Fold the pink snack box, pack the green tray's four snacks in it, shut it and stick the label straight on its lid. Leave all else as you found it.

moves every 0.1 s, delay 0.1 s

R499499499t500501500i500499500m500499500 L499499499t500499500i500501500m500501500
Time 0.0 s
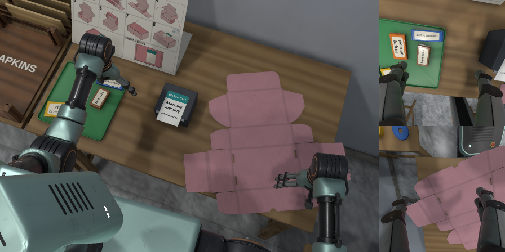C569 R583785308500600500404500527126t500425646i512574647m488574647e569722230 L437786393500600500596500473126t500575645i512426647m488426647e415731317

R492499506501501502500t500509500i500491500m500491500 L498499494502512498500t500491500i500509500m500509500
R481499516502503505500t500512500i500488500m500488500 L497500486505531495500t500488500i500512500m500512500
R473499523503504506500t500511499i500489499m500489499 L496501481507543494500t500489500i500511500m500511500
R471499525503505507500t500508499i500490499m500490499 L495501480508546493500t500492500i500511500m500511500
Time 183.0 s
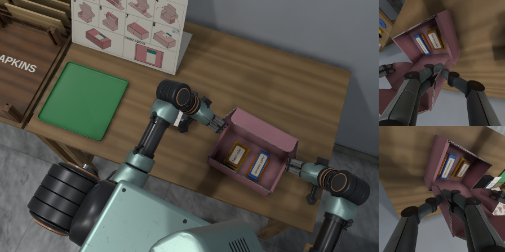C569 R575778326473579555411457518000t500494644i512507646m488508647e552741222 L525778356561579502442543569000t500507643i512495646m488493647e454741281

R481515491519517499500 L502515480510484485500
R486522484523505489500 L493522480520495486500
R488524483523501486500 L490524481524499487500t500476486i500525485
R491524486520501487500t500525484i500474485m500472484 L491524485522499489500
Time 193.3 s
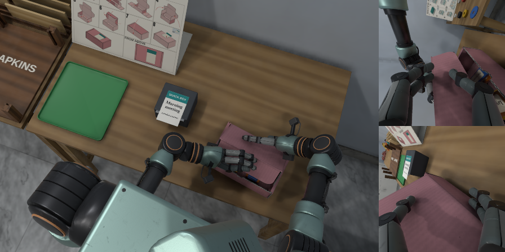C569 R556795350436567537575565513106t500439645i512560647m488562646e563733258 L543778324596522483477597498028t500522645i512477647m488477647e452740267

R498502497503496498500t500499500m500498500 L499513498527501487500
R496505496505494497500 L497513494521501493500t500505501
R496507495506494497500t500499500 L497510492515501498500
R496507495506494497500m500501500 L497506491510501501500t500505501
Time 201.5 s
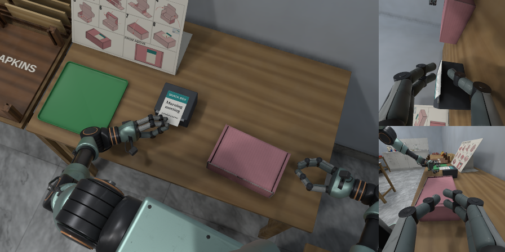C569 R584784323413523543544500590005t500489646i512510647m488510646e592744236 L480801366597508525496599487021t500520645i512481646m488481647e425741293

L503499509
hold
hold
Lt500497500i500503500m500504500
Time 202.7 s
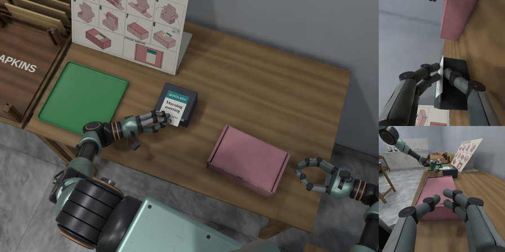C569 R584784323413523543544500590005t500489646i512510647m488510646e592744235 L481801370597508525496599487004t500511645i512489646m488491647e428741298

Lt500496500i500505500
Lt500496500i500505500
Lt500495497i500503498m500507497
Lt500484491i500512494m500516493
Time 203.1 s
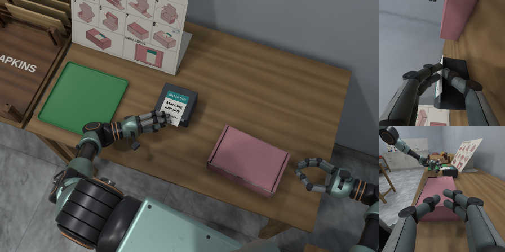C569 R584784323413523543544500590005t500489646i512510647m488510646e592744236 L481801369597508525495599487000t500508646i512493647m488491647e428741298

Lt500474482i500520488m500524487
Lt500472481i500522487m500526486
L499499498
L497495494500500501500t500474483i500521488
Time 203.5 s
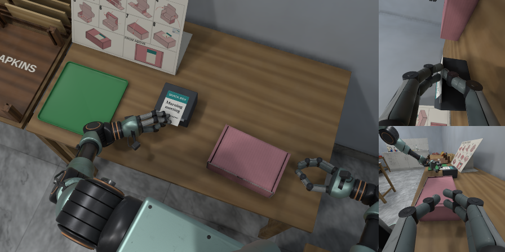C569 R584784323413523543544500590005t500489646i512510647m488510646e592744236 L481800370597507525496599487000t500505644i512495645m488493646e428741298

L495489489m500524487
L493484484
L494479484
L495477485
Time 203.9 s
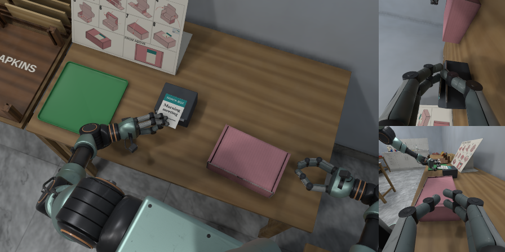C569 R584784322413523543544500590005t500489646i512510647m488510646e592744235 L479794365597509525494599487000t500505644i512495645m488494646e419739289

L496476484
L499475481
L505475478
L519482477500501499500
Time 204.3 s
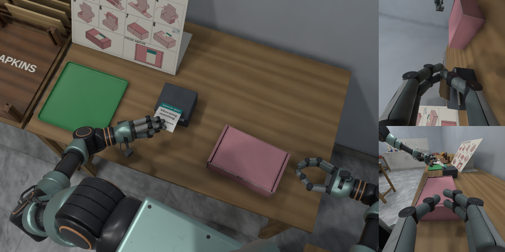C569 R584784323413523543544500590005t500489646i512510647m488510646e592744236 L478785357597509525494599487000t500505644i512495645m488494646e407732280

L532491479500502499500
L540497481
L541498482501502500500
L541499482500502500500
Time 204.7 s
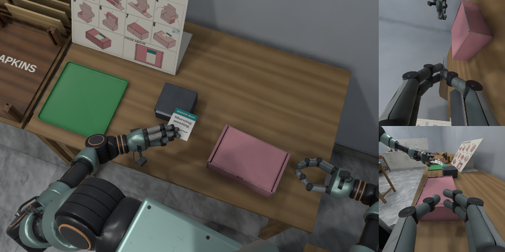C569 R584784323413523543544500590005t500489646i512510647m488510646e592744236 L494782349597508522495599487000t500505644i512495645m488494646e412736273

L540499482500502500500
L541499482500503500500
L540499482
L540499483500502500500
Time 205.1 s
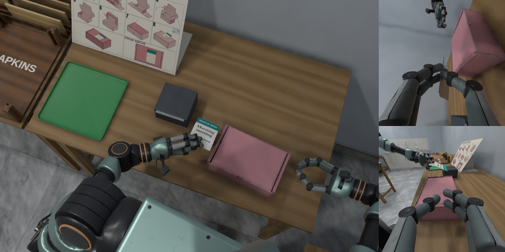C569 R584784323413523543544500590005t500489646i512510647m488510646e592744236 L511782341598508520495599487000t500505644i512495645m488494646e423742266

L539499482500502500500
L540498482500503500500
L540499482
L540499483500502501500
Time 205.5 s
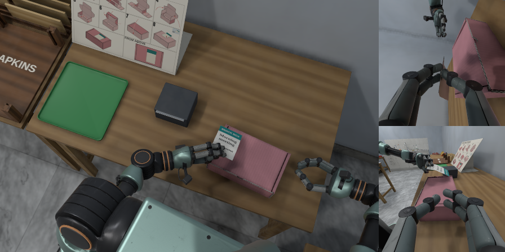C569 R584784323413523543544500590005t500489646i512510647m488510646e592744236 L526782335598508517495599487000t500505644i512495645m488494646e433746260

L539499482500503501500
L540499482500503500500
L537499483500502500500
L523498489
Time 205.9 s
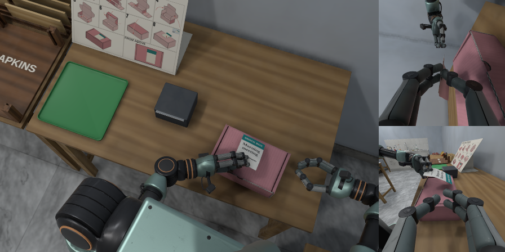C569 R584784322413523543544500590005t500489646i512510647m488510646e592744236 L545782327599508514494599487000t500505643i512495645m488494646e453748252

L507499496
hold
hold
hold
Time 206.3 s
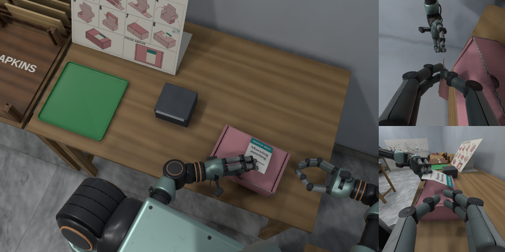C569 R584784322413523543544500590005t500489646i512510647m488510646e592744236 L547782326599508514493599487000t500505643i512495645m488494646e455748252

hold
R489501509 L502501503494500499500
R478503519 L503504507488499498500
R472503524 L502506507488499498500
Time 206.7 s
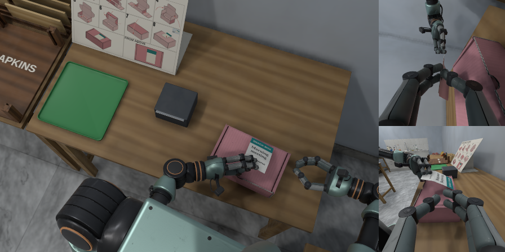C569 R581784325413522543544500590005t500489646i512510647m488510646e592744237 L548783326599508513494598482000t500505643i512495645m488494646e456748253

R472503524 L501506505492499499500
R471505521 L500504502495500499500
R470506518 L500503500
R470507515500501500500 L499504499500500500500
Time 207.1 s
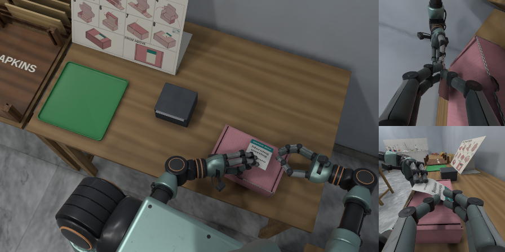C569 R568787336412522543544500590005t500489646i512510647m488510646e583744246 L548785329599508513496596471000t500505643i512495645m488494646e457749256

R471506513 L499503499
R482503508
R493501503 L500500499
hold
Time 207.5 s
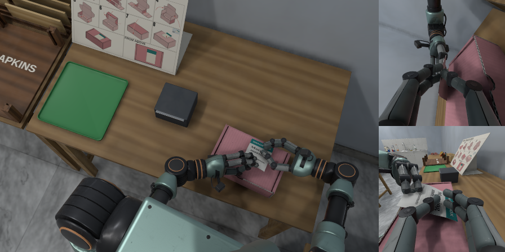C569 R560789340413522543545500590005t500489646i512510647m488510646e579744249 L548786329599508513496596471000t500505643i512495645m488494646e457749256

hold
hold
hold
hold
L499499499
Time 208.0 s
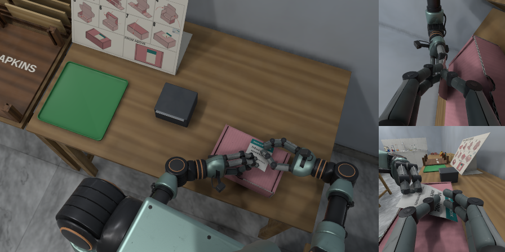C569 R560789340413522544545500589005t500489646i512510647m488510646e579744249 L548786328599508513496596471000t500505643i512495645m488494646e457749256

hold
L499499499
hold
hold
R498506500 L500499500
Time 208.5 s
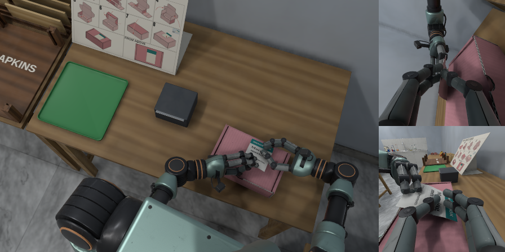C569 R560789340413522544545500589005t500489646i512510647m488510646e579744249 L548786328599508513496596471000t500505643i512495645m488494646e457749256

R497512500 L500500501
R497513500 L501500501
R498511500 L501499501
R499509500 L501499501
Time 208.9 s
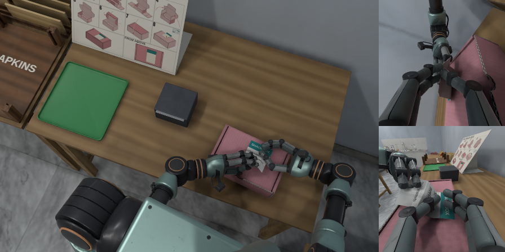C569 R559793340413522543545500590005t500489645i512510647m488510646e579742252 L548787329599508513496596471000t500505643i512495645m488494646e457749257

R499509499 Lt500481489i500517492m500518491
R499509497 Lt500493497i500506498m500506498
Rm500503502 L499497499t500501500i500500499m500498501
Rm500504503 L499496498t500502500i500499499m500497500
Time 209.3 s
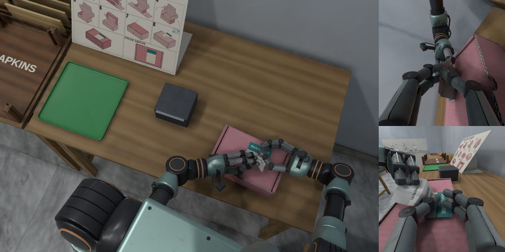C569 R559794341413521544545499589003t500489645i512510647m488507645e581741255 L549787329599508513496596471000t500506644i512493646m488495646e457749257

L498497498t500499499i500502499m500499500
Rm500505503 L498497497t500499499i500500499m500498499
Rm500506503 L498497496t500505500i500495500m500493500
Rm500507503 L495497491t500511500i500489500m500489500
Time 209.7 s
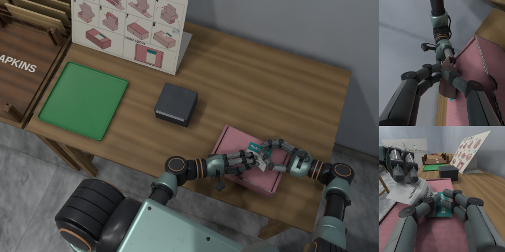C569 R559794341413521544545498589003t500489645i512510647m488507645e581741255 L548786329599508513496596471000t500509644i512492646m488493646e457749257

Rm500508504 L490498486t500512500i500490501
L485499481t500510500i500494501m500494501
Rm500509504 L482498479t500503501
L480499479t500499501
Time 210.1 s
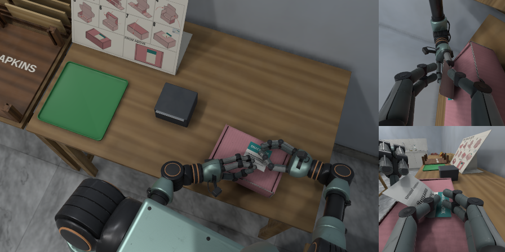C569 R559795341413521544545499590003t500489645i512510647m488508646e581741255 L544785324599508513496596471021t500521645i512482646m488483646e454748252

L481500481t500497500
Rm500509503 L488500488
hold
L500500501t500499500
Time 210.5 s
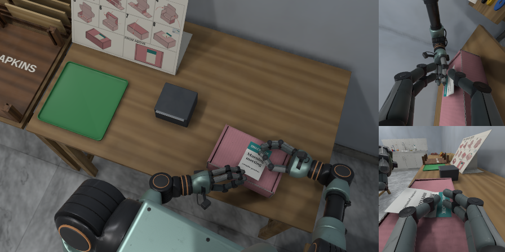C569 R559795340413521544545499590004t500489645i512510647m488509647e581741254 L537785316599508513496596471021t500520645i512482646m488482647e447745245

Rm500509503
hold
Rm500510503
L500500501
L500501502
Rm500510503
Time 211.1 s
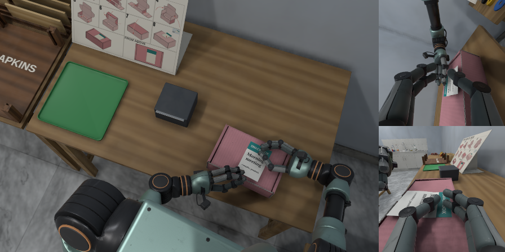C569 R559795340413521544544499590004t500489645i512510647m488509646e581741254 L537785316599508513496596471020t500519645i512482646m488482647e447745245

hold
Rm500511503
hold
L498498507493503501500t500498500i500501500m500502500
Rm500511504 L494494518481507504500t500491497i500507498m500508498
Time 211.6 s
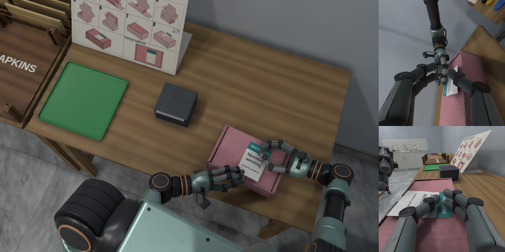C569 R559795340412521544544499590004t500489645i512510647m488510646e581741254 L537785316599508513496595471020t500519645i512482646m488482647e447745245

L491491527471511506500t500498499i500502499m500503499
L490491532465513507500t500500501i500501500m500502500
L491493536461514509500t500498500i500502500m500503500
L501499538459512514500t500487495i500510497m500510496
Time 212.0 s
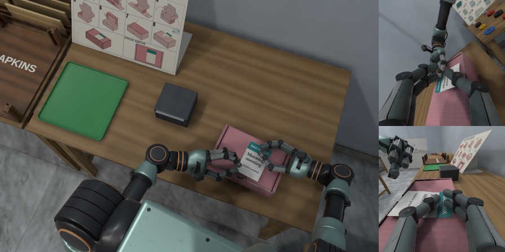C569 R559794340413521544544499590004t500489645i512510647m488510646e581741254 L533782327598518491480574436013t500516645i512485646m488486646e442748261

L514506538460508518500t500497501i500503501m500503501
L523512536462506520500t500500502i500502501
L527516532466504521500t500501501i500500501m500500501
L527518524475503518500t500501501i500500501m500499500
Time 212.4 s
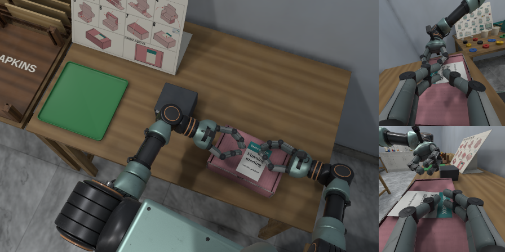C569 R559794340412521544544499590004t500489645i512510647m488510646e581741254 L539785341589530465458522412004t500511645i512490646m488490647e453749288

L526520512488501512500t500494498i500504499m500506498
Rm500511505 L518520502497500507500t500502501i500499500m500499500
Rm500512505 L510517499t500502501i500499500m500498501
L503511493500500499500m500497501
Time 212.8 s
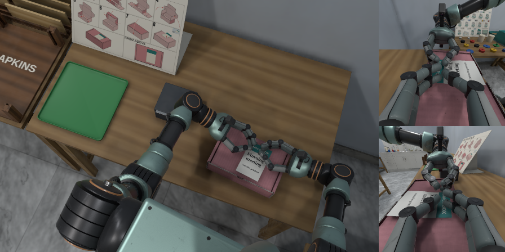C569 R559794340412521544544499590004t500489645i512510647m488509647e581741254 L549794345583537458455500411002t500510645i512490646m488492645e469745303

Rm500512504 L500506483498500496500
L498506473496500494500m500497502
L497507469496500493500
L495507468496500494500
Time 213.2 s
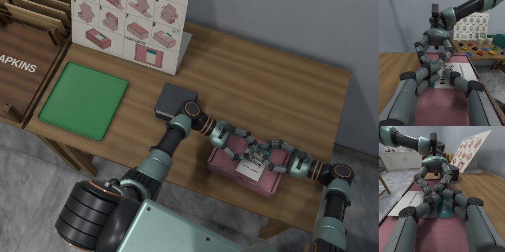C569 R559794340412521544544499590004t500489645i512510647m488510647e581741254 L549794337586528457455501411005t500511645i512490646m488488647e467747297

L493506468496500496500m500502500
R499503499497500496500 L490507468497501498500m500506499
R497495499495500493500 L489507469m500509498
R500490498494501491500 L488506476499500502500m500510497
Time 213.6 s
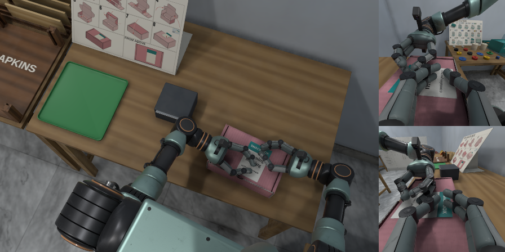C569 R559794340413524543544499590005t500489645i512510647m488511648e580742253 L546795327587522457455501411008t500511645i512490646m488483649e464749289

R507491496495501490500 L486505489501500505500m500510496
R510498494496500492500m500494498 L483504498502500507500m500511496
R507508495m500490496 L481504503502501508500m500511496
R500511494 L486503507502500507500
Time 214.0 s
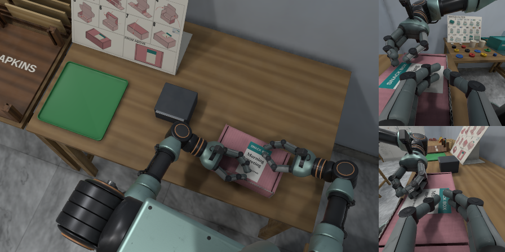C569 R562793339417537541545500589008t500489645i512510647m488517649e577745247 L541795324586527457455501410004t500511645i512490646m488489647e459750282

R492507486m500495498 L495503514501500505500
R488507474499500500500m500495498 L504503519
R486507470499500501500m500493498 L508502521501500502500m500498501
R486507471m500491498 L509502522m500493503
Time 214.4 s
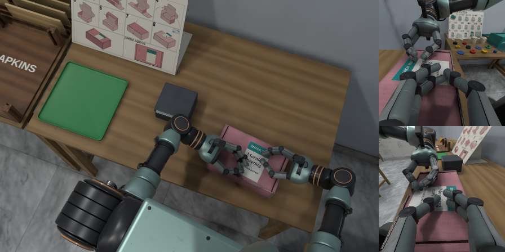C569 R559794333417536542545499589007t500489645i512510647m488515648e575747242 L541795329584532457455499411000t500511645i512490646m488502642e459750286

R486507471499499502500m500491498 L510502523m500490504
R486507471m500491497 L510502523m500487505
R486506471m500491497 L510502522m500484507
R488506475498500501500m500491497 L508502518501499502500m500483507
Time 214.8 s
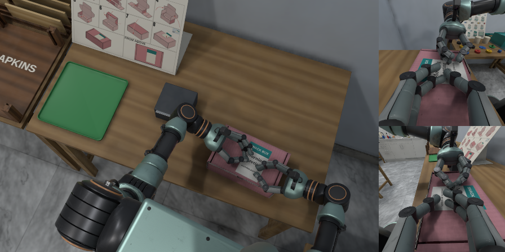C569 R554795322416534543545498589005t500489645i512510647m488512647e570750231 L545795339584533457455500411000t500512645i512490646m488501642e464747296

R493505485 L504502510m500481508
R497505493m500493498 Lm500480507
Lm500481507
Lm500481506
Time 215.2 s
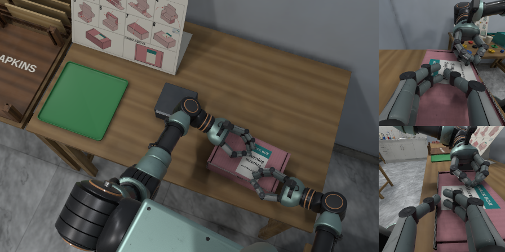C569 R551795318416534543545499589004t500489645i512510647m488510646e567751225 L547794342584534457455499411002t500512645i512490646m488495644e467746300

R503495495t500495500i500505500m500499498 L495495501t500504500i500496501m500476506
R513476491498499499500m500500498 L485477503m500475505
R527461487499499498500t500493500i500507500m500507500 L471465503501500501500t500507500i500493500m500481501
R540464480498499496500t500494500i500506500m500511502 L455468501502500503500i500495500m500503498
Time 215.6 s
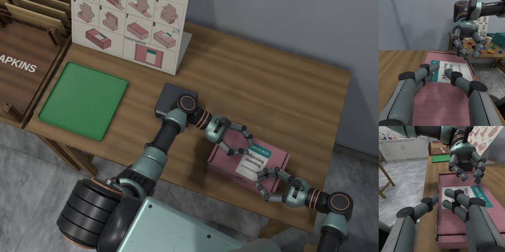C569 R557787315417536542545500590012t500484646i512515647m488510645e570751221 L541787344584536458455499411020t500516645i512486647m488471650e460747297

R548470476498500495500t500494500i500506500m500511502 L445476501502500503500t500507500i500493500m500507497
R552473476498500495500t500494500i500507500m500510501 L442480502502500503500m500508497
R553475476498499496500t500494500i500506500m500508500 L442481504502500503500t500506500i500493500m500501498
R553476477498499496500t500493500i500508500m500508500 L443482504501500504500
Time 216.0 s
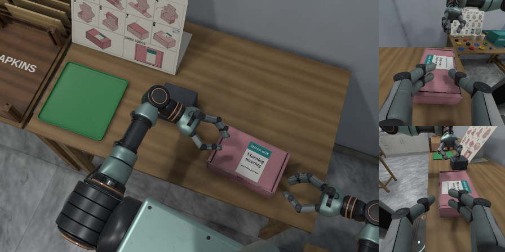C569 R576777306419543540544500590027t500477646i512521647m488521647e585748213 L521779345582541460456500410026t500522645i512480647m488478647e444746296

R543479481498500496500m500506500 L442481504501500504500t500506500i500493500m500494500
R522488490 L442481503502500503500
L454484501502500502500
Rt500499500 L475492501
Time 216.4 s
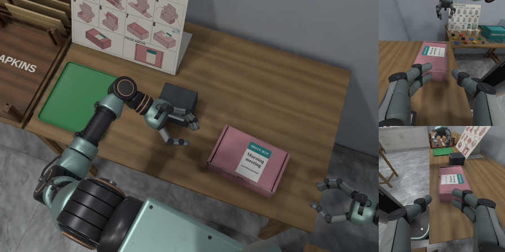C569 R590770300421547539544500590039t500472646i512528647m488527647e601740206 L497771347579547461456500410038t500528645i512473647m488473646e420737298

hold
R501500499
hold
hold
